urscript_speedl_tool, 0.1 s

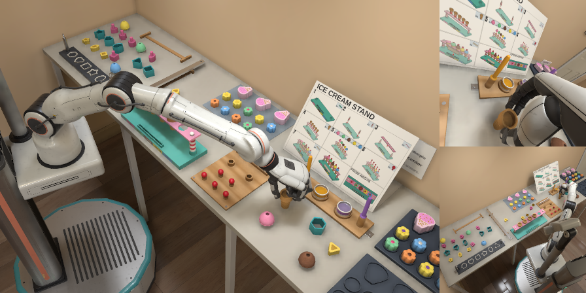R 227 1131 915, 1 100 0, 100 -1 2, 39, tips 21 32 177, 34 92 178, 9 91 178, -14 57 90, -30 56 82. Base. Camera 1204, 0 70 71, 100 0 0

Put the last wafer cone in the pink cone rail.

speedl(in_tool([0.005, 0.002, -0.014, 0.00, 0.00, 0.00]), a=5)
rq_move(210)
set_thumb([0.000, 0.000, 0.000])
set_index([0.000, 0.000, 0.000])
set_middle([0.000, 0.000, 0.000])
set_ring([0.000, 0.000, -0.018])
set_little([0.005, 0.009, -0.027])
set_base([0.000, 0.000, 0.00])
